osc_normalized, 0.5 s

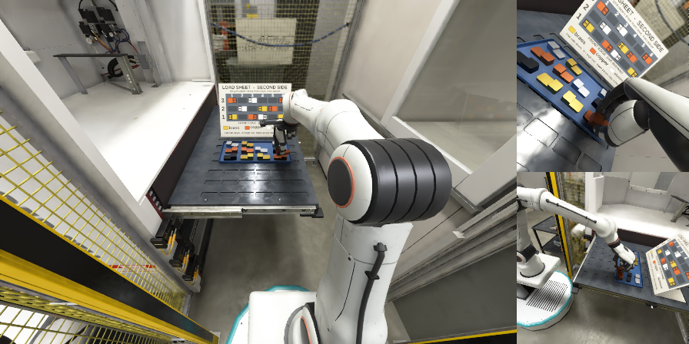R 715 48 90, 0 -9 -100, 99 11 -1, 21, tips 21 46 176, 34 91 178, 9 88 177, -15 61 79, -31 60 72. Base. Head 0 42. Camera 25 157 562, 74 0 -67, 0 -100 0

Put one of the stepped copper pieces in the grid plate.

[-0.412, -0.296, -0.174, -0.047, 0.021, -0.057, 0.90, -0.004, -0.006, 0.007, 0.000, 0.000, 0.000, 0.000, 0.000, 0.000, 0.000, 0.000, 0.000, 0.000, 0.000, 0.000, 0.000, 0.000, 0.000, 0.000, 0.000]
